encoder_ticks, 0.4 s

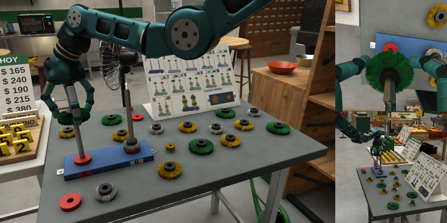R joints -22 46 54 17 -64 153, 625 247 179, 0 0 -100, -69 -72 0, 76, tips 0 -48 152, 37 21 152, -42 24 152. Torso joints 834. Base. Camera 20 446 452, 68 -60 -42, -67 -74 -2
1802,2572,2665,2244,1317,3789,76,0,-48,152,37,21,152,-42,24,152,834,0,0,2048

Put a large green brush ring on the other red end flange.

1802,2569,2650,2247,1337,3782,62,0,-38,150,20,15,148,-23,16,148,834,0,0,2048
